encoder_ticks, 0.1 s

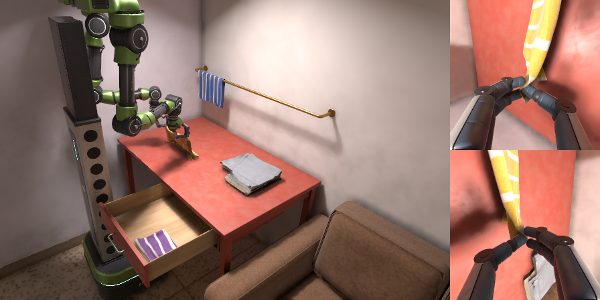R joints -25 -16 113 3 -102 23, 402 -96 946, 57 4 -82, 82 2 57, 0, tips 0 -5 142, 12 6 144, -12 9 145. L joints -20 -18 112 3 -100 24, 394 134 929, 55 4 -83, -83 -6 -55, 0, tips 0 4 141, 12 -8 144, -12 -9 144. Torso joints 792. Base. Camera -394 -1556 1747, 53 70 -47, 81 -58 4
1764,1866,3339,2085,893,2313,0,0,-5,142,12,6,144,-12,9,145,1821,1844,3327,2080,908,2325,0,0,4,141,12,-8,144,-12,-9,144,792,0,0,2048

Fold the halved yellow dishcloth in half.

1752,1850,3323,2095,896,2326,0,0,10,134,12,-6,138,-12,-6,139,1810,1830,3312,2091,909,2337,0,0,-9,134,12,4,139,-12,4,138,792,0,0,2048
